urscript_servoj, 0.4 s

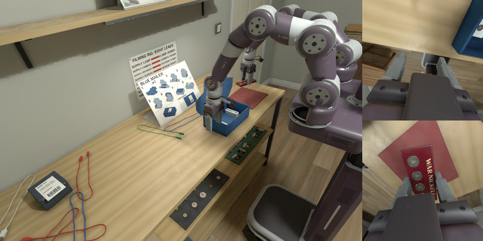R joints 13 49 20 71 0 39 -81, 533 -297 136, 2 0 -100, 92 -38 2, 54. L joints 10 17 46 89 -2 28 -9, 417 257 162, -1 2 -100, 0 -100 -2, 70. Torso joints 794. Base. Camera -17 899 751, 58 -57 -58, -74 -66 -9
servoj([0.2269, 0.8531, 0.3498, 1.2478, 0.0046, 0.6733, -1.4106]) # right
rq_move(108) # right
servoj([0.1790, 0.3054, 0.7989, 1.5505, -0.0395, 0.4918, -0.1487]) # left
rq_move(64) # left
set_torso([0.794])
set_base([0.000, 0.000, 0.0000])

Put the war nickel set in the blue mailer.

servoj([0.1344, 0.6841, 0.4412, 1.4477, 0.0033, 0.5627, -0.7961]) # right
rq_move(146) # right
servoj([0.1791, 0.3055, 0.7991, 1.5502, -0.0391, 0.4908, -0.1492]) # left
set_base([0.000, 0.000, -0.0002])
